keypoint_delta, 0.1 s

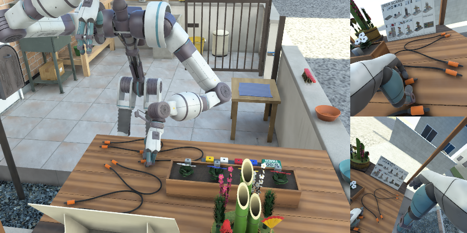R -310 360 1192, 0 100 -1, -19 -1 -98, 119, tips 21 -14 152, 30 130 154, 6 130 155. L -151 928 1194, -30 95 -6, -20 0 98, 13, tips 25 -34 133, 26 -82 135, 8 -54 93. Camera 926, -1 50 87, 100 2 0

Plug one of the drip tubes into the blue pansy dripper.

R500500500 L500502499502501496500501505t500498500i500505500m500500500
